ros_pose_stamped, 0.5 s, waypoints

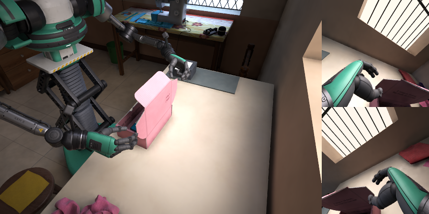R 616 -235 182, 19 92 -34, 98 -21 0, 38, tips 15 21 124, 24 73 126, 7 74 125, -10 40 66, -21 39 59. L 593 160 186, 30 -89 -35, -95 -31 -1, 38, tips 15 -21 124, 24 -74 125, 6 -74 125, -10 -41 66, -22 -39 60. Base. Camera 943 -560 697, -39 64 -66, 85 52 0
right_pose: {position: {x: 0.6165, y: -0.2355, z: 0.1821}, orientation: {x: -0.637, y: -0.515, z: -0.444, w: 0.362}}
right_gripper: {position: 0.0377}
right_thumb: {thumb_x: 0.0149, thumb_y: 0.0206, thumb_z: 0.1240}
right_index: {index_x: 0.0237, index_y: 0.0730, index_z: 0.1255}
right_middle: {middle_x: 0.0067, middle_y: 0.0735, middle_z: 0.1252}
right_ring: {ring_x: -0.0096, ring_y: 0.0401, ring_z: 0.0659}
right_little: {little_x: -0.0209, little_y: 0.0394, little_z: 0.0593}
left_pose: {position: {x: 0.5926, y: 0.1599, z: 0.1857}, orientation: {x: 0.666, y: -0.483, z: 0.463, w: 0.332}}
left_gripper: {position: 0.0378}
left_thumb: {thumb_x: 0.0150, thumb_y: -0.0207, thumb_z: 0.1243}
left_index: {index_x: 0.0237, index_y: -0.0736, index_z: 0.1254}
left_middle: {middle_x: 0.0063, middle_y: -0.0735, middle_z: 0.1253}
left_ring: {ring_x: -0.0096, ring_y: -0.0406, ring_z: 0.0661}
left_little: {little_x: -0.0215, little_y: -0.0392, little_z: 0.0596}
base: {forward: 0.0000, left: 0.0000, turn_left: 0.000}

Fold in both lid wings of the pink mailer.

right_pose: {position: {x: 0.6224, y: -0.1921, z: 0.1770}, orientation: {x: -0.639, y: -0.514, z: -0.444, w: 0.361}}
right_gripper: {position: 0.0217}
right_thumb: {thumb_x: 0.0151, thumb_y: 0.0280, thumb_z: 0.1240}
right_index: {index_x: 0.0237, index_y: 0.0636, index_z: 0.1255}
right_middle: {middle_x: 0.0067, middle_y: 0.0632, middle_z: 0.1253}
right_ring: {ring_x: -0.0106, ring_y: 0.0401, ring_z: 0.0660}
right_little: {little_x: -0.0209, little_y: 0.0384, little_z: 0.0595}
left_pose: {position: {x: 0.6022, y: 0.1215, z: 0.1813}, orientation: {x: 0.667, y: -0.482, z: 0.462, w: 0.331}}
left_gripper: {position: 0.0209}
left_thumb: {thumb_x: 0.0151, thumb_y: -0.0286, thumb_z: 0.1243}
left_index: {index_x: 0.0237, index_y: -0.0634, index_z: 0.1254}
left_middle: {middle_x: 0.0063, middle_y: -0.0631, middle_z: 0.1253}
left_ring: {ring_x: -0.0096, ring_y: -0.0396, ring_z: 0.0663}
left_little: {little_x: -0.0205, little_y: -0.0391, little_z: 0.0598}
base: {forward: 0.0000, left: -0.0002, turn_left: 0.000}
